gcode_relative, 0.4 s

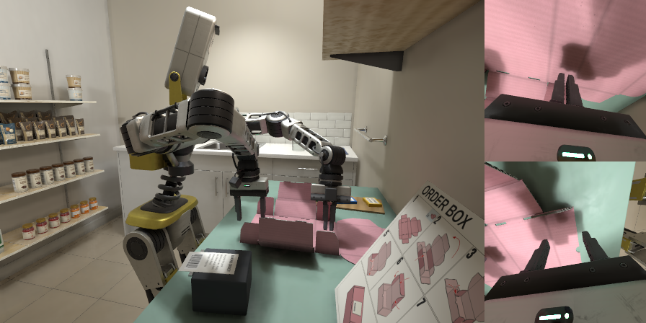R 319 -79 67, 6 0 -100, -100 -6 -6, 64. L 548 -49 53, 1 -26 -97, 100 5 -1, 6. Base. Camera 539 -848 405, -30 93 -20, 95 31 0

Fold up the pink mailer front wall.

T1 G91 G1 X-0.1 Y4.0 Z-43.7
T2 G91 G1 X2.1 Y-7.5 Z-36.1 A0.0 B0.0 C0.0 S7.8
